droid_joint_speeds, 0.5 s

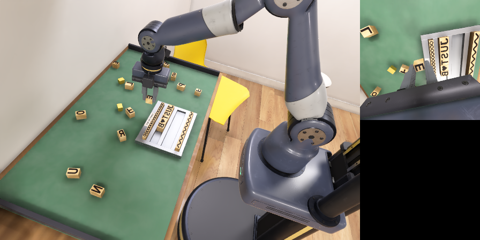R joints 2 40 80 0 60 81, 546 -17 90, 0 -1 -100, -99 -12 0, 23. Torso joints 516. Base. Camera 351 536 627, 9 -68 -73, -94 -29 15

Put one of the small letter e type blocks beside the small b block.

[-0.34, -0.18, 0.44, 0.02, -0.26, 0.54, 0.87, 0.000, 0.000, 0.000, 0.000]
